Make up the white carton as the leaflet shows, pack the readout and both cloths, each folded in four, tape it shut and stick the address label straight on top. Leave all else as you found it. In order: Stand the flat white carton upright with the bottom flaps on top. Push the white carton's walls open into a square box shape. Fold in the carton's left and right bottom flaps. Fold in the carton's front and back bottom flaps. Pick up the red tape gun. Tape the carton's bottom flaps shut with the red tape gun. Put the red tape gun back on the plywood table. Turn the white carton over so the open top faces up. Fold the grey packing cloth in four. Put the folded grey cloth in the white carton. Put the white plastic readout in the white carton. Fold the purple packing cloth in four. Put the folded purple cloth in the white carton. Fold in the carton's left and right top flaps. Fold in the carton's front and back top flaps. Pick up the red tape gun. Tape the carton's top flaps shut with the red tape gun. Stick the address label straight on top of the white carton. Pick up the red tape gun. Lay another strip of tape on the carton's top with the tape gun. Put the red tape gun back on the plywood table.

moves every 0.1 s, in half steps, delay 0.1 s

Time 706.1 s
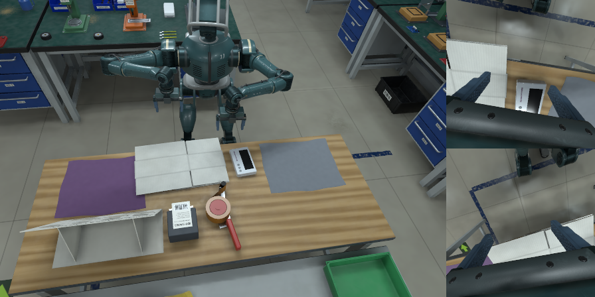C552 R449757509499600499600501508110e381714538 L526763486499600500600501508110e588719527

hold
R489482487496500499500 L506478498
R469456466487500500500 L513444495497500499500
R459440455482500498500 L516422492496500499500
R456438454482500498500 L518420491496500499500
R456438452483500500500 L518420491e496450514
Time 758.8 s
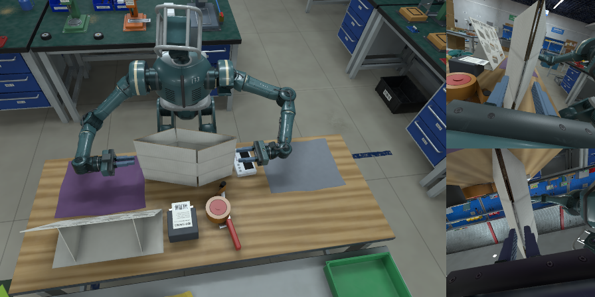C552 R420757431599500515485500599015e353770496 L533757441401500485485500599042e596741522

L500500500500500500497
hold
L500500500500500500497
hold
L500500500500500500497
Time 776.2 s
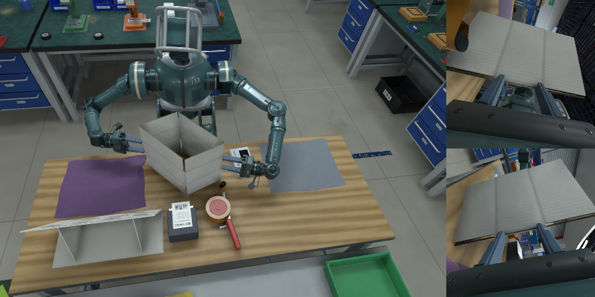C552 R425758451598500480500400500059e343775530 L516758432402500519500400499060e580738493

hold
hold
R504500501 L494500500
R507500502500502500500 L487500500499502498500
R509500501 L484500502
R509500501500502500500 L485500501500502500500
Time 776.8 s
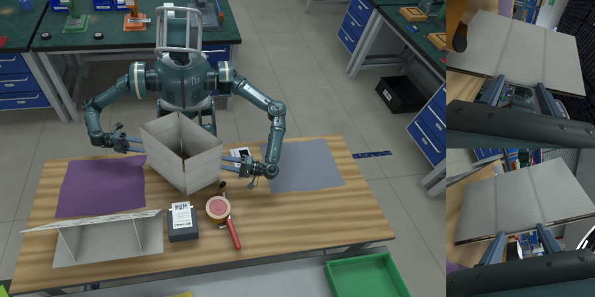C552 R426758451598500480500400500059e343775530 L515758432402500520500400500060e580737493

R509500501 L485500501500502500500
R509502501501502502500 L485500501500502500500
R509500501 L485500501500502500500
R510500503500502500500 L485500501500502500500
R509500501 L485500501
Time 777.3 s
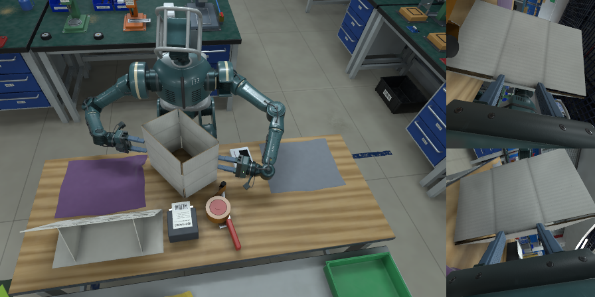C552 R428758451598500478500400500059e343775530 L511758432402500522500400499060e579737491

R509500501500502500500 L484500502500502500500
R511500500500502500500 L484500502
R511500502500502500500 L484500503500502500500
R511500502 L484500503
R511500500501502502500 L484500503500502500500
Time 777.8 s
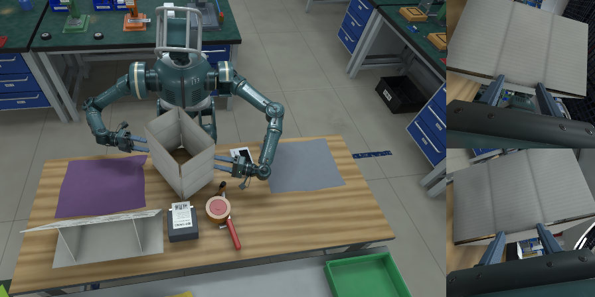C552 R431758452597499477499400500059e343776530 L507758433403500523500400499060e577738490

R513500500 L484500503
R513500500500502500500 L484500503500502500500
R511500502 L484500503
R511500500500502500500 L484500503500502500500
R511500500500502500500 L484500503
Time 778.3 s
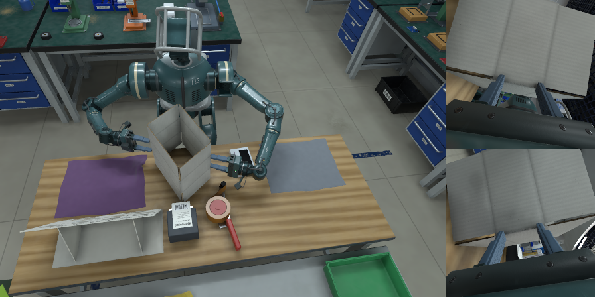C552 R434758452597500475500400500059e343776529 L503758434403500525500400499060e576738489

R511500500500502500500 L484500503500502500500
R507500502
hold
hold
hold
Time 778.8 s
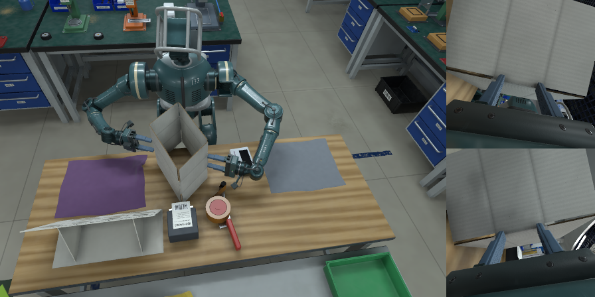C552 R436758452597500474500400500059e344776529 L500758434404500526500400499060e576738488

R499500498 L503500497
R497500497500502500500 L506500494
R495500498 L506500492
R493500498 L506500492
R493500498 L506500492500502500500
R495500498 L506500492
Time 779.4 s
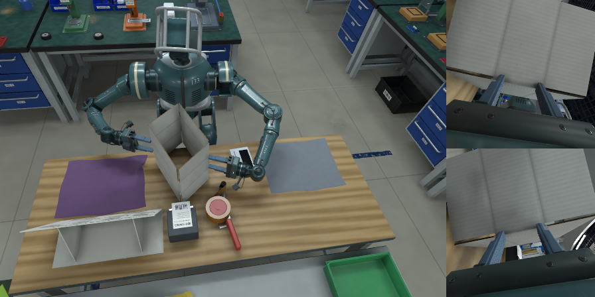C552 R435758452596500473500400500060e343776529 L501758433404500526500400499060e575738488

R495500498500502500500 L506500492
R495500498 L506500494
R495500498 L506500494
R493500498 L507500491500502500500
R492500501 L508500493
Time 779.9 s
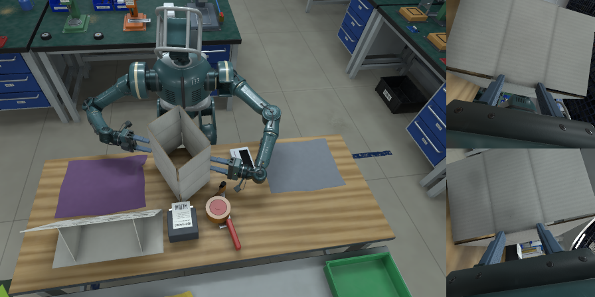C552 R433758451596500472500400500060e343776530 L503758431404500527500400499060e573739486

R492500501 L507500495
R492500503 L508500497
R492500501 L509500497
R492500501 L509500497
R491500503 L509500497
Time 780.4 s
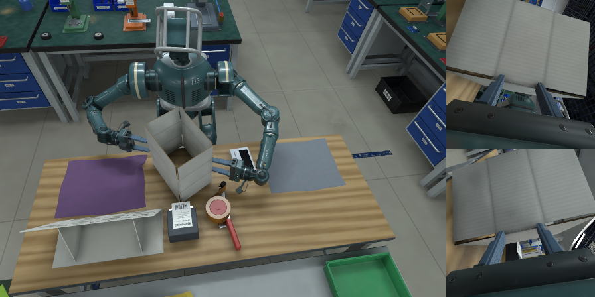C552 R431758452596500472500400500059e343776532 L506758429404500528500400499060e572739485

R491500503 L508500497
R492500503 L508500497
R492500501 L509500497
R490500501 L509500497
R491500503 L509500497
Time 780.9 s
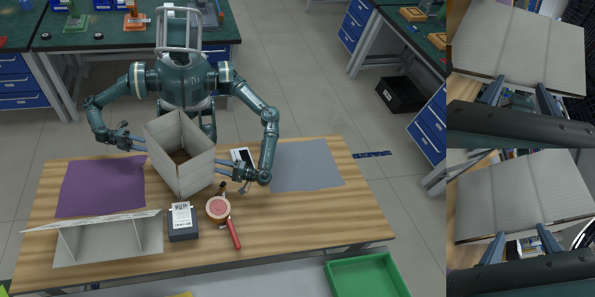C552 R428758452596500472500400500060e343776534 L508758428404500528500400499060e571740485

R492500503 L508500497
R496500501 L504500499
hold
hold
R498500501 L504500501
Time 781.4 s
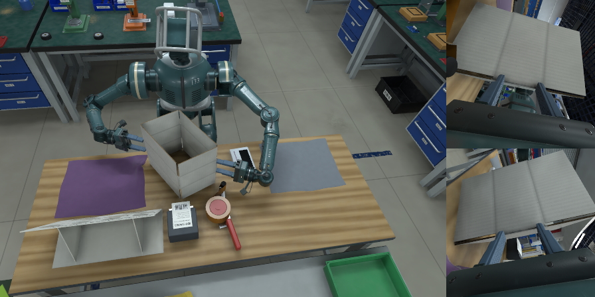C552 R426758453596500472500400500060e343776535 L510758428404500528500400499060e571740485

R494500502 L509500501e501490502
R492500503 L511500500e501490502
R492500503 L510500499500498500500e503496501
R494500502 L510502499e503502503
R494500502500498500500 L511498500e503500503
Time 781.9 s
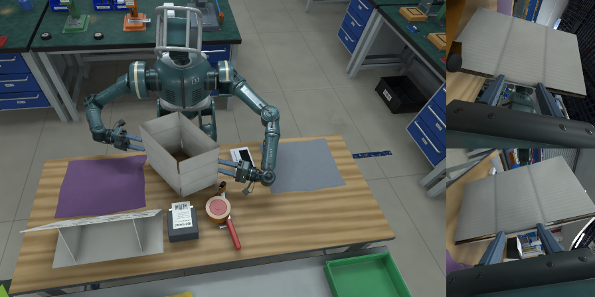C552 R425758453596500472500400500060e343775536 L512758428404500527500400499060e571739485

R494500502 L511500500e503500501
R494500500e494498500 L510502499e503502501
R492498501 L510498499
R492500503 L511498500500498500500
R494502502500498500500 L511502500
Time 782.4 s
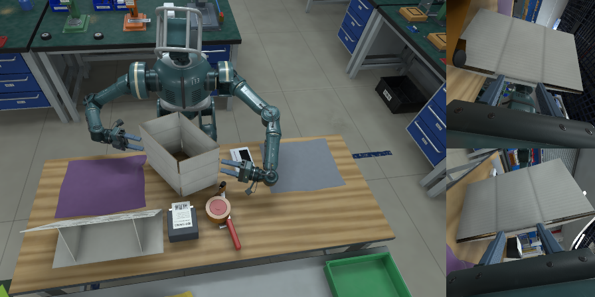C552 R423758454596500473500400500060e343775537 L515758428404500527500400499060e572739485

R494500502 L510500499
hold
L500500500
hold
hold
R502500499 L496500499
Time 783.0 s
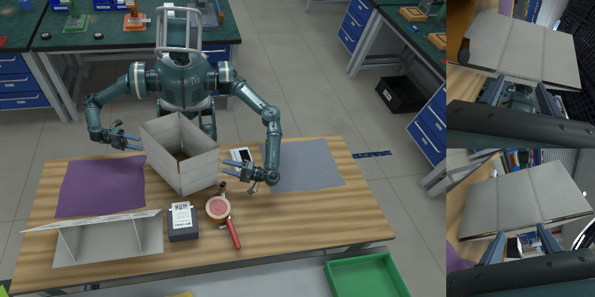C552 R422758454596500474500400500060e343775537 L517758428403500526500400499060e573739486

R506500500500502500500 L489500500
R508500499 L487500500500502500500
R506500500 L487500500
R506500500500502500500 L487500500500502500500
R508500499 L487500500
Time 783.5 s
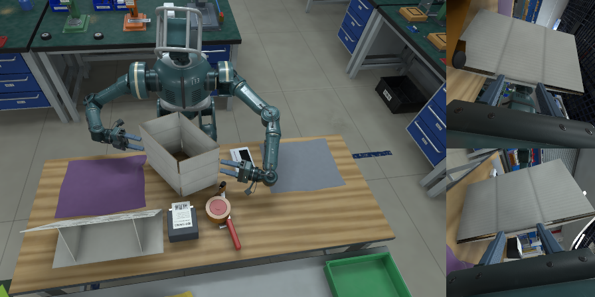C552 R424758454596500473500400500060e343775537 L514758428404500527500400499060e572739485

R508500497 L489500504
R508500497500496500500 L488500508500498500500
R508500497 L489500510499496498500
R509500497500496500500 L489500510500496500500
R509500497500496500500 L489500510500496500500
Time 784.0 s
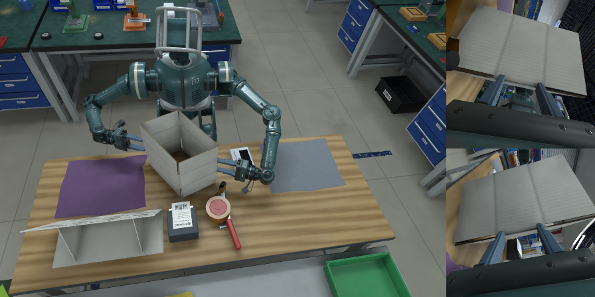C552 R426758453597500474500400500060e343775535 L511758429403501526499400499060e573738486

R508500497501496502500 L488500508500496500500
R508500497501496502500 L487500511498496501500
R509500497500496500500 L487500511500496500500
R509500497500496500500 L489500510500496500500
R509500497500496500500 L488500508500496500500
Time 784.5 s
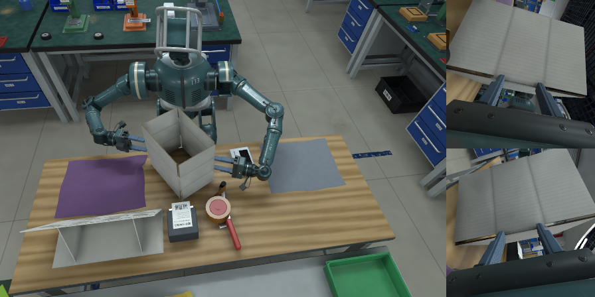C552 R428758452598500478500400500060e343775531 L507758432402500522500400499060e577738490

R507500495500496500500 L488500508500496500500
R507500495 L489500510500496500500
R509500497500496500500 L487500511500496500500
R510500499 L487500511500496500500
R508500497500496500500 L488500508500496500500
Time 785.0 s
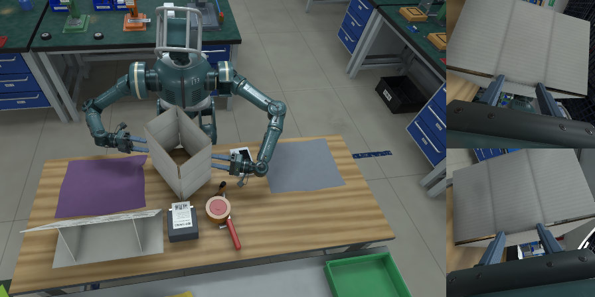C552 R431758451598500482500400500060e344776528 L504758435402500518500400500060e580737493

R508500499500496500500 L488500508499496498500
R508500497500496500500 L488500508500496500500
R508500497500496500500 L488500508500496500500
R510500499500496500500 L486500507500496500500
R510500499500494500500 L486500507500496500500
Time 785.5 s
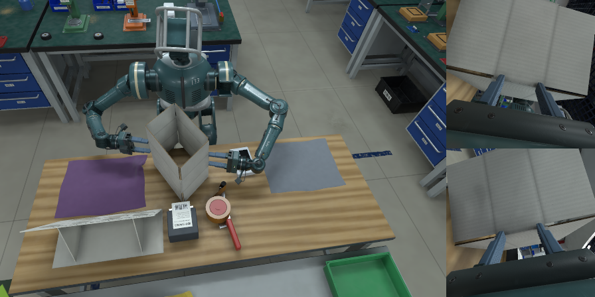C552 R433758451599500485500400500060e345777524 L501758437401500514500400500060e582737495

R508500499 L488500508500496500500
R508500499500496500500 L488500508500494500500
R508500499501496502500 L486500509
R508500497501496502500 L488500508500496500500
R508500497500496500500 L487500507500496500500
